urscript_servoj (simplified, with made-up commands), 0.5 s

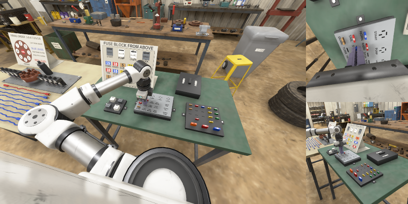R joints -83 95 84 122 83 92 52, 619 154 65, 0 0 -100, 100 -1 0, 4. Torso joints 635. Base. Camera 245 18 542, 62 15 -77, 23 -97 0
servoj([-1.4571, 1.6522, 1.4678, 2.1267, 1.4492, 1.6115, 0.9071])
rq_move(246)
set_torso([0.635])
set_base([0.000, 0.000, 0.0000])

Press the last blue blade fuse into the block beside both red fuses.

servoj([-1.4560, 1.6487, 1.4750, 2.1304, 1.4568, 1.6061, 0.9029])
rq_move(255)
set_base([0.000, 0.000, 0.0001])
